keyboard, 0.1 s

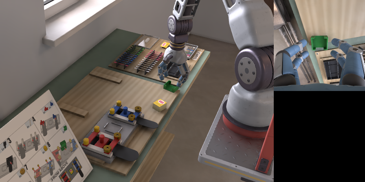R 205 835 1346, 0 100 0, -83 0 56, 63, tips 18 -40 146, 18 39 147, -18 40 147, -18 -39 147. Camera 899, 4 56 83, 100 -6 0

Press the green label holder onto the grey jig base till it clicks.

> f6 x1 index 0 -1 0 middle 0 -1 0 ring 0 1 0
